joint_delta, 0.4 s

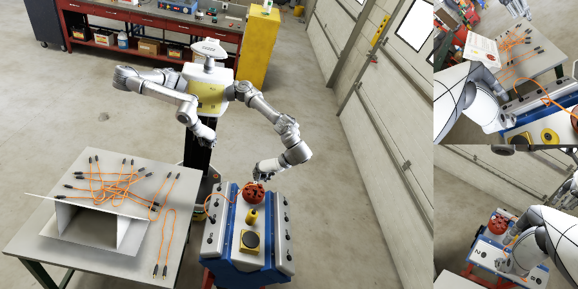R joints 106 50 -82 109 124 -48 -5, 541 39 344, -17 1 -99, 14 99 -1, 15, tips 15 29 134, 16 73 135, 7 47 80, -11 44 71. L joints 77 52 -36 63 107 -102 -55, 722 303 345, -3 4 -100, -1 100 4, 15, tips 15 -28 134, 16 -73 136, 7 -47 80, -11 -44 71. Torso joints 774. Base. Camera 1487 3 1200, -74 7 -66, -4 99 14

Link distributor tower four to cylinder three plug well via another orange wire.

R501497499498499500501500t500500500i500500500m500500500r500500500 L500500500497500499497500t500501501i500500499m500500499r500500500 B487395463
